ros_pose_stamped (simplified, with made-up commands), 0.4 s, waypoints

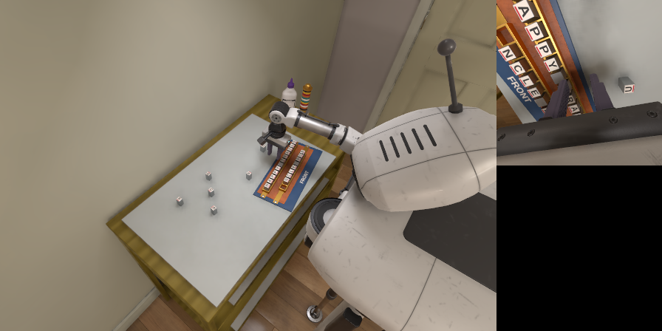R 612 -286 87, 0 1 -100, 100 6 0, 33. Base. Camera 198 423 967, 40 -51 -76, -78 -63 1
pose: {position: {x: 0.6116, y: -0.2863, z: 0.0869}, orientation: {x: -0.685, y: -0.728, z: -0.001, w: 0.004}}
gripper: {position: 0.0335}
base: {forward: 0.0000, left: 0.0000, turn_left: 0.000}

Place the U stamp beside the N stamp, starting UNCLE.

pose: {position: {x: 0.6987, y: -0.3324, z: 0.0735}, orientation: {x: -0.718, y: -0.696, z: 0.000, w: -0.002}}
gripper: {position: 0.0340}
base: {forward: -0.0001, left: -0.0001, turn_left: 0.000}
